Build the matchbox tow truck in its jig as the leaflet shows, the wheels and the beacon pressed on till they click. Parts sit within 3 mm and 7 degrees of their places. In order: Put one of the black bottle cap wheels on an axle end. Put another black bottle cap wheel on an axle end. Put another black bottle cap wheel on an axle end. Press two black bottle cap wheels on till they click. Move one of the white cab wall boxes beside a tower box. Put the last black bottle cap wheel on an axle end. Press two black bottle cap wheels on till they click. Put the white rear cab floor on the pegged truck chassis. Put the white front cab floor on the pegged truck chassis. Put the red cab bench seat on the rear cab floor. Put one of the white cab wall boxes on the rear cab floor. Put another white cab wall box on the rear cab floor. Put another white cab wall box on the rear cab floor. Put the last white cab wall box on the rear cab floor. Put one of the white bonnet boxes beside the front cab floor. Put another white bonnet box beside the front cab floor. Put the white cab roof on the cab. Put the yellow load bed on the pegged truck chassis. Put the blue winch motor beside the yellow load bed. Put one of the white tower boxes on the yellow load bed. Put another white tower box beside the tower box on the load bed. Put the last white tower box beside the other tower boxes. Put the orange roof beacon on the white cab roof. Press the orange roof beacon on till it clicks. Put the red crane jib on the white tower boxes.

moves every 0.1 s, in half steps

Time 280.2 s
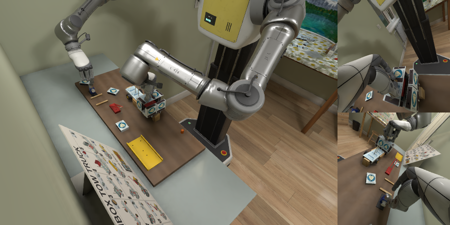C545 R414645447503600497560496420014t515529634i517573636m507547580r489544571e437563537 L488637415501600507475507403001t518462622i519439624m507452568r489454561e560589358

Lt499507500i499492500m500502508r500501506
L503494500t499510500i499490500m500501509r500501506
L503484500t498511500i499489500m499500507r500501506
L504472498500496500500t498511500i498489500r500501505
L503464485500480500500t498511502i498489500m500500503
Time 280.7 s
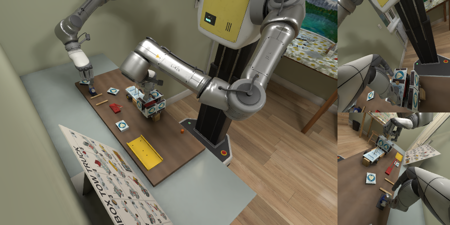C545 R414645447503600497560496420014t515529634i517573636m507547580r489544571e437563537 L488633414501600507478507403023t515477622i517422624m506453579r489456570e560588358

L504462471499464502500t498511505i499489503
L506472460500452500500t497515508i500490506
L506486453500446500500t497511509i500490509
L506496450500444500500t498509506i500491508
L503502451499446502500t499507503i500491505
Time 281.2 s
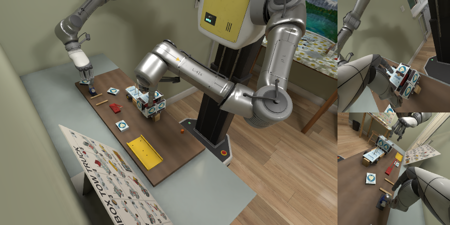C545 R414644447503600497560496420014t515529634i517573636m507547580r489544571e437563537 L489628402498600506525506403049t511494633i516405635m507453580r489456571e574587350

L503506451499446502500
L505508452500444500500t500501500
L505510452500444500500t500501500
L505512452499446502500
L505514455499446502500t500501500
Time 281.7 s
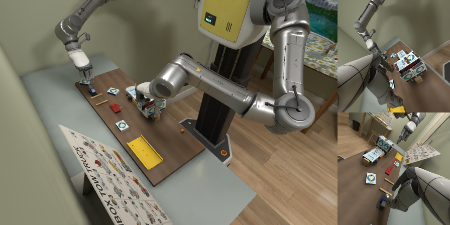C545 R414645447503600497560496420014t515529634i517573636m507547580r489544571e437563537 L489631389496600504569505428054t511498634i516401636m507453580r489456571e590591347

L505516455498444499500
L504516453498444499500
L504518453497444500500
L502520455497444500500
L501520457498444499500
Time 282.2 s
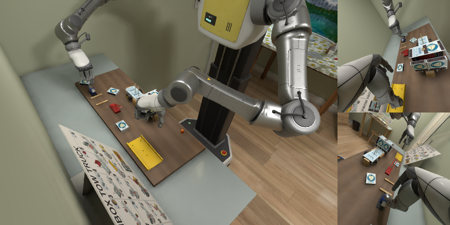C545 R414644447503600497560496420014t515529634i517573636m507547580r489544571e437563537 L489636377496600502596504472054t511498634i516401636m507453580r489456571e600598350

L503522458498444499500
L503524458497446500500
L503526458497446500500
L503528458498444499500
L502530460498444499500
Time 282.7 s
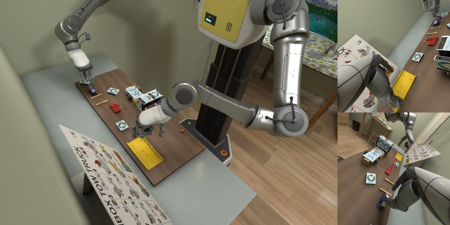C545 R414644447503600497560496420014t515529634i517573636m507547580r489544571e437563536 L489642365497600500597503523054t511498634i516401636m507453580r489456571e602609358

L501532464498444499500
L502534467498444499500
L502536470498446499500
L503538478500456497500
L504534488500470497500
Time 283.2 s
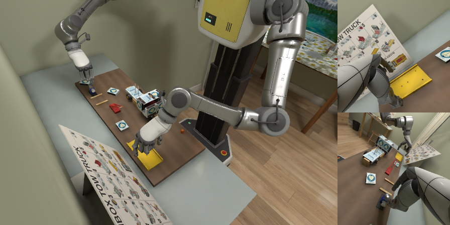C545 R414645447503600497560496420014t515529634i517573636m507547580r489544571e437563536 L489652357498600500577502563054t511498634i516401636m507453580r489456571e598620369

L502522494498484499500
hold
hold
L503498502498500499500
hold
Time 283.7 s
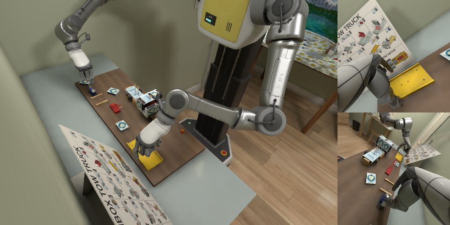C545 R414645447503600497560496420014t515529634i517573636m507547580r489544571e437563536 L489654356498600499574502567054t511498634i516401636m507453580r489456571e597622371

hold
L500516500
L500532497
L501534498
L503524500
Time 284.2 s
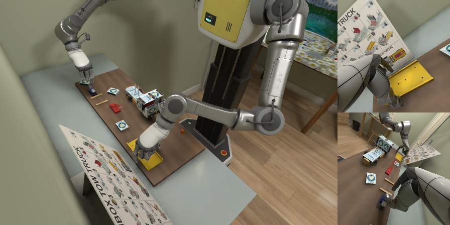C545 R414645447503600497560496420014t515529634i517573636m507547580r489544571e437563536 L489660356499600499574502567054t511498634i516401636m507453580r489456571e597623373

L503512500
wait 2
Lt500499500i500501500
L503500500t501495500i500504500
hold
Lt501495499i500504499
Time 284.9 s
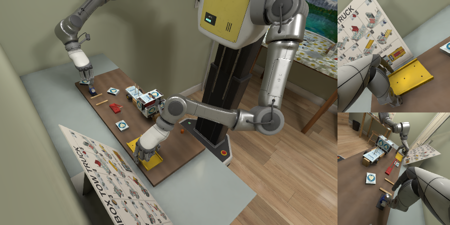C545 R414645447503600497560496420014t515529634i517573636m507547580r489544571e437563536 L489661356499600499574502567048t511494634i516404636m507453580r489456571e597624374

Lt501495497i500504497
Lt501495495i500505495
Lt500496500i500504501
Lt500491502i501512502m500500498r500500498
Lt500483502i501519502m500500496r500500497
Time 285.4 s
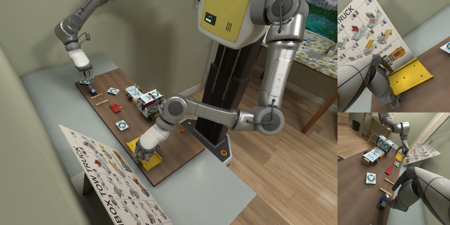C545 R414645447503600497560496420014t515529634i517573636m507547580r489544571e437563536 L489661356499600499574502567044t512491633i516408635m507453579r489456570e597624374

Lt501479499i502521499r500500497
Lt501478498i501519498m500500496r500500497
L502496501t501478497m500500497r500500497
L502482501t501479497m500500497r500500497
L503464502500502500500t501480498i502520498m500500497r500499497
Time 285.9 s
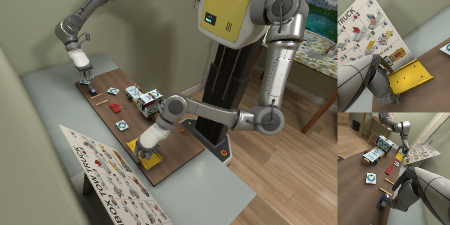C545 R414645447503600497560496420014t515529634i517573636m507547580r489544571e437563536 L489659356499600499574502567043t512490633i516408635m507453573r489456565e597623373

L502440504500506500500t501480498m500500497r500499497e491478474
L501424508500514500500t501480498m500500497r500499497e491470464
L498426516500532500500t501480498i501520498m500500497r500499497e497464459
L495438524500546500500t501480498m500499498e502458455
L494448533501554498500t501480498m500499498r500499499
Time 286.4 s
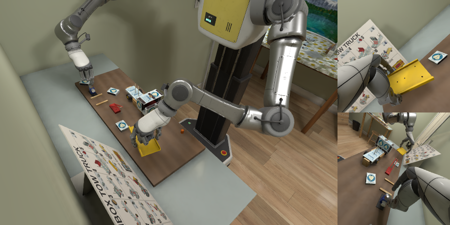C545 R414644447503600497560496420014t515529634i517573636m507547580r489544571e437563536 L488642360498600498589502545043t512490633i517408635m507453569r489454561e597616364

L493452537503556500500t501480498m500499499
L493458541502556501500t501480498m500499499
L492462546502556501500t501480498
L490466549503556500500t501480498
L488468551503556500500t501480498
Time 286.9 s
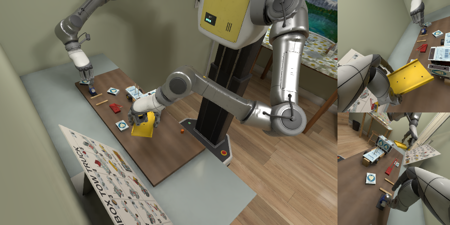C545 R414644447503600497560496420014t515529634i517573636m507547580r489544571e437563537 L485632372498600499600502495044t512490633i517408635m507451568r489454560e596604355

L490472552502556501500t501480498
L491476555502556501500t501480498
L489478556503556500500t501480498
L488480555503556500500t501480498
L488482555503556500500t501480498
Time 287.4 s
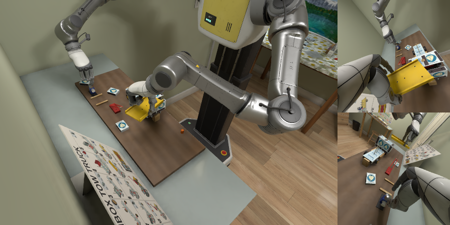C545 R414645447503600497560496420014t515529634i517573636m507547580r489544571e437563537 L482626386498600501584502446044t512490633i517408635m507451568r489454560e587595350

L487484557500556500500t501480498
L488486558500556500500t501480498
L488488558503556500500t501480498
L488490558503556500500t501480498
L487492560500556500500t501480498
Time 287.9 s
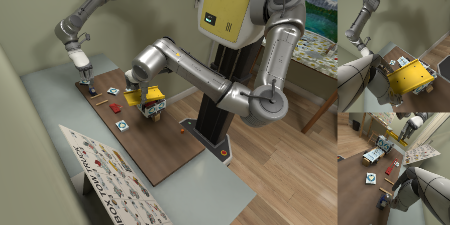C545 R414645447503600497560496420014t515529634i517573636m507547580r489544571e437563537 L478624402499600501547502412044t512490633i517408635m507451568r489454560e572588351

L487494560500556500500t501480498
L488494558501556498500t501480498
L488496558501554498500t502480498
L488498558500554500500t502480498
L489500556500554500500t502480498
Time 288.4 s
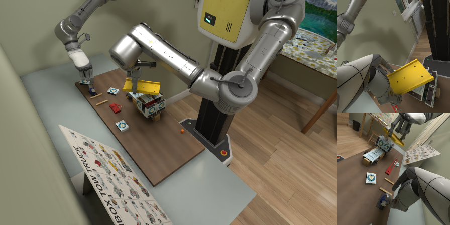C545 R414645447503600497560496420014t515529634i517573636m507547580r489544571e437563537 L474623417500600502497501400044t512490633i517408635m507451568r489454560e553584360

L489502556500554500500t502480498
L488504558500554500500t502480498
L489506556500554500500t502480498
L489508556500556500500t502480498e430476568
L489512553499556502500t502480498e429458565
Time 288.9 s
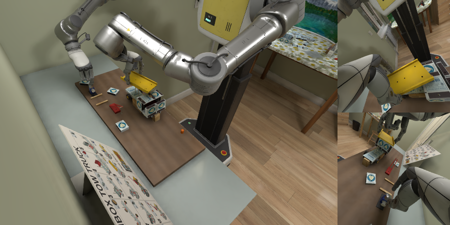C545 R414645447503600497560496420014t515529634i517573636m507547580r489544571e437563537 L470626433501600502447502415044t512490633i517408635m507451568r489454560e534579375

L490522549499552502500t502480498e433448563
L491528543499548502500t502480498e444464565
L496530527499530502500t502480498e467490550
L502528511500512500500t502480498
L504516501t502480498
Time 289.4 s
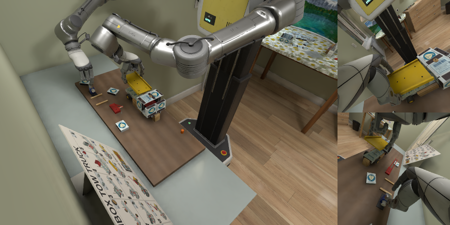C545 R414645447503600497560496420014t515529634i517573636m507547580r489544571e437563537 L468634440501600501425502434044t512490633i517408635m507451568r489454560e523573388

Lt502480498i500520498
Lt502480498
Lt502480498
R502500501 Lt502480498
R503514500 L504498501496498499500t502480498i502520498
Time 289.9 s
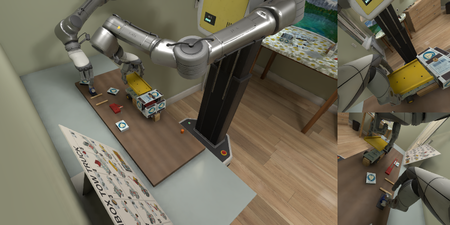C545 R413645447503600497559496420014t515529634i517573636m507547580r489544571e437563536 L468634440501600501425502434044t512490633i516408635m507451568r489454560e523574388

R504530498 L506500499494496498500t502480498
R506532499 L505500496495496497500t502480498
R503522500500500500500 L504500498495496497500t502480498
R503510500 L504500501497498498500t501480498
L504502501t501480498
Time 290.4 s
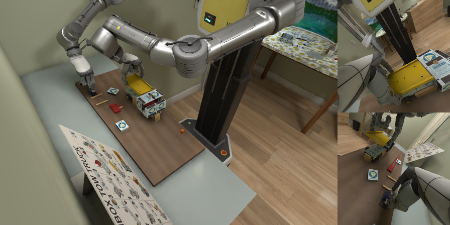C545 R414652447503600497560496420014t515529634i517573636m507547580r489544571e438568534 L469634440504600497427501431044t512490633i516408635m507451568r489454560e523573389

L506502499t501480498
L506502499t501480498
L503504500t501480498
L503508500t501480498
L503518500t501480498
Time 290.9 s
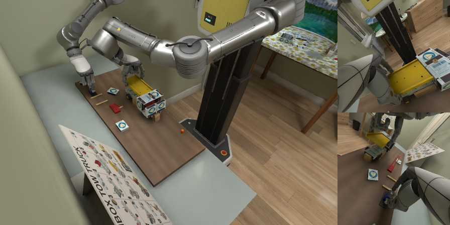C545 R414652447503600497560496420014t515529634i517573636m507547580r489544571e438568535 L469637440504600497427501431044t512490633i516408635m507451568r489454560e523574389

L504526501t501480498
L504534501t501480498
L503538500t501480498
L503540500t501480498
L504536501t501480498
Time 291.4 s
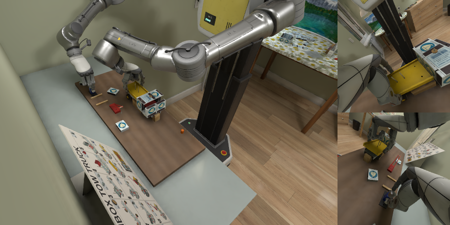C545 R414652447503600497560496420014t515529634i517573636m507547580r489544571e438568535 L469647440504600497427501431044t512490633i516408635m507451568r489454560e523579393

L504526501t501480498
L504516498t501480498
Lt501480498
L503500500t501480498
Lt501480498
Lt501480498
Rt501502500i500498500 Lt501485499i501515499
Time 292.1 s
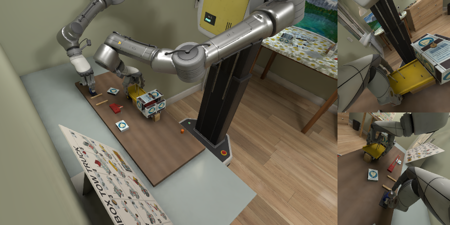C545 R414652447503600497560496420014t515529634i517573636m507547580r489544571e438568535 L469650440504600497427501431044t512490633i516408635m507451568r489454560e523581394

Rt501505500i500495500 Lt500495500i500505500
R504498501t501505500i500494500 L504496501t500500501i500500501
Rt501505500i500494500 Lt500501501i500499501
Rt500499500i500494500
Rt500499500i501494500 Lt500501500i500499500
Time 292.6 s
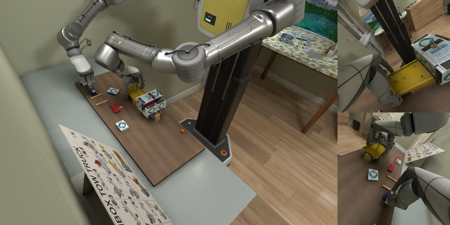C545 R414652447503600497560496420007t516533634i517565636m507547580r489544571e438568535 L469650440504600497427501431048t512492634i516406636m507451568r489454560e524581394

Rt501506498i501494498m500500499 Lt500502500i500498500
Rt501511498i501492497m500500497r500500498
Rt501512498i501492497m500500496r500500497 L503496500i500498500m500501502r500501502
Rt501511498i502490497r500500497 L503484500t500502500m500501506r500502505
Rt501511497i502488496m500500497r500500497 L504468498500498500500i500499500m500502508r500501506
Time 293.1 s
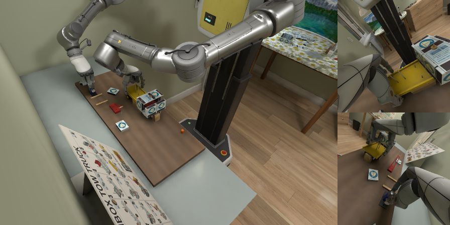C545 R414652447503600497560496420003t516536634i517563636m507547576r489544568e438568535 L469648440504600497427501431050t511495634i516403636m507453572r489455564e523581394

Rt501512496i502486495m500500497r500500497 L508446486500486500500i500499500m500501508r500501506e507474466
R503496500t501514496i502485495m500500497r500500497 L510432468500470500500t500501500m500500506r500501506e518468440
R507482497500498500500t501515495i503484494m500500497r500501497 L512434445502456501500
R512464496500494500500t501516495i503484494m500500497r500501497e495482494 L515446427502446501500m500499502
R525446493499478502500t501517494i503483493m500500497e494474491 L519458415503442502500
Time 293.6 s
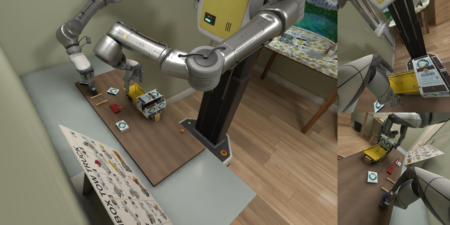C545 R415647447503600497563496422003t516536634i518562635m507548572r489545563e437565535 L471633427504600498456500410052t511496634i516402636m507453580r489456571e532575375

R538434488500462500500t501517494m500500497r500501498e493474475 L521470412503442502500
R556432483500452500500t501517494m500500497r500501498 L520482409502442501500
R568436477500448500500t501517495i502484494m500501498r500501498 L518488410502442501500
R576446476501448498500t501517494m500501498r500501499 L518494410502444501500
R580452474501446498500t501517494 L519496408499444502500
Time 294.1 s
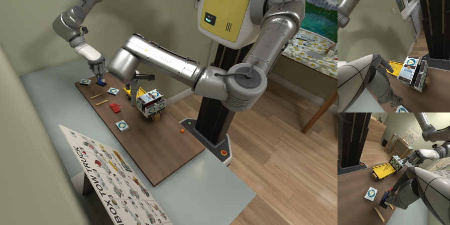C545 R431631442504600498590496457003t516536634i517562635m507549568r489546560e436559529 L475629403502600501508500400052t511496634i516402636m507453580r489456571e554575355

R584458471501446498500t501517494e497490439 L520502409499444502500
R587462471503446500500t501517495e499490436 L520506409500444503500
R590468470503448500500t501517495e501494430 L521512412500444503500
R592472470501446498500t501517495e504500425 L519516415498446503500
R591478472501446498500t501517494e508502420 L514520432498456503500
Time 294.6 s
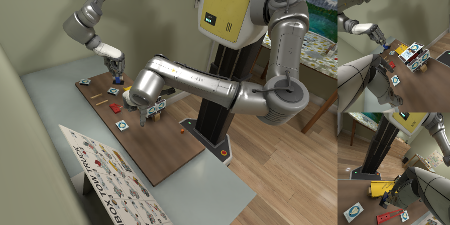C545 R454623434504600500600496505003t516536634i517562635m507549568r489546560e435556515 L479632379500600501556500417052t511496634i516402636m507453580r489456571e575576345

R590484470501446498500t501517494e512502418 L512522452499470502500
R590492470500448500500t501517494 L506516477499484502500
R591500472500448500500t501517494 L502506494
R585516474500448500500t501517494
R575532477501452498500t501517494
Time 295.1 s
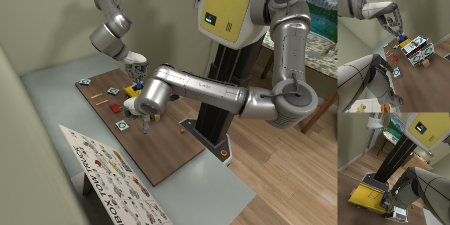C545 R477624426503600502586496552003t516536634i517562635m507549568r489546560e440559494 L480635374500600500564501423052t511496634i516402636m507453580r489456571e581577343

R549546486501468498500t501517495e526530443
R523554495500484500500t501517495e519528467
R506546502t500517494
R502532504497498500500t501517494
R501516506t500517494
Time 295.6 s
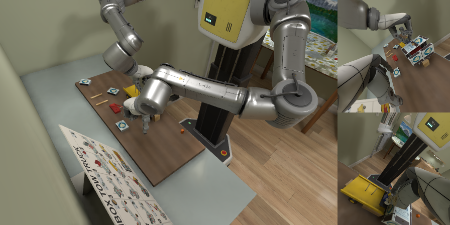C545 R481636424504600503579495561003t516536634i517562635m507549568r489546560e444566486 L480635374500600500564501423052t511496634i516402636m507453580r489456571e581577343

Rt500517494
Rt500517494
Rt500517494 L502498501
Rt500517494
Rt500517494
Rt500517495
R499498504t500517495 L499498504
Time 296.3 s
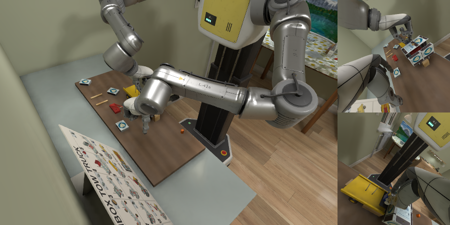C545 R481636424503600503579496561003t516536634i517562635m507549568r489546560e444566486 L480635374500600500564501423052t511496634i516402636m507453580r489456571e581577343

Rt500517494
Rt500517494
Rt500517494
Rt500517494
R500500503t500517494
R500504503500498503500t500517494
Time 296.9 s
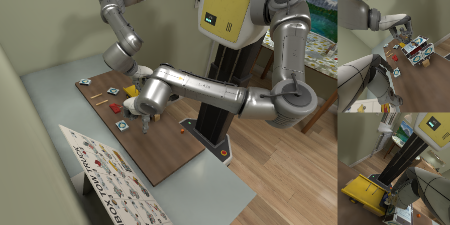C545 R481636425503600503579496561003t516536634i517562635m507549568r489546560e444566486 L480635374500600500564501423052t511496634i516402636m507453580r489456571e581577344

R500506503t500517494
R500506503500498503500t500517494
R500506503t500517494
R502506501t500517494
R502508501t500517494
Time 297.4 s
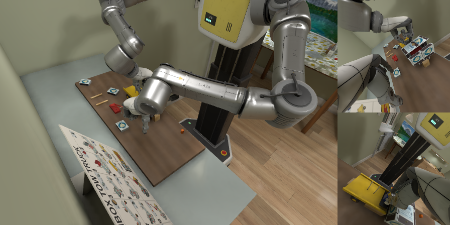C545 R481638425502600503578497562003t516536634i517562635m507549568r489546560e444567486 L480635374500600500564501423052t511496634i516402636m507453580r489456571e581577344

R500510503t499517494
R502510504t499517494
Rt499517495
Rt499517494
Rt499517494
Rt499517494
Rt500509497i502491497
R500498503t500500501i500499500
Rt500499500i500501500
hold
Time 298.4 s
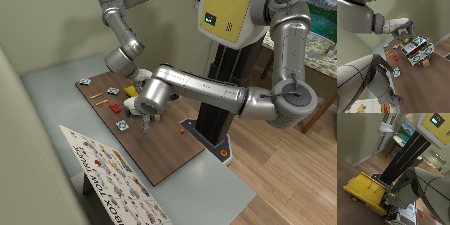C545 R481640425501600503578497562006t516534635i517564636m507549568r489546560e445568486 L480635374500600500564501423052t511496634i516402636m507453580r489456571e581577344

Rt500500499i500501499
Rt500499500i500501500
Rt499495500i499505500m500500501
Rt499492500i499510500m500500502r500498505
R500490503t498487500i499512500m500498508r500499506
R500478503t498484499i500512500m500499505r500499506
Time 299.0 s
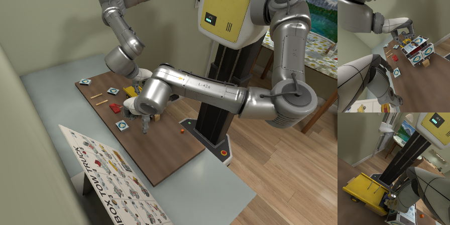C545 R481639425501600503578497562021t514524634i516576635m507547573r489545565e445568486 L480635374500600500564501423052t511496634i516402636m507453580r489456571e581577344

R491464506500508500500t498488500i500511500m500499507r500499506
R474452516503520502500t499491500i500510500m500500506
R450456528507534505500i500508500r500499503
R431476539508546506500e474472560
R419496545511550505500
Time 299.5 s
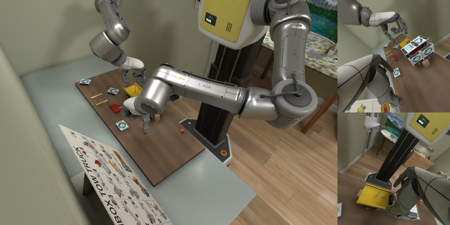C545 R469630431499600508593498538039t512513634i516588635m507547580r489544571e439561496 L480635374499600500564501423052t511496634i516402636m507453580r489456571e581577344

R413510546511552505500
R417524544512552504500
R418532542512552504500
R425542540510552503500e497516539
R429552538512552501500e500518532
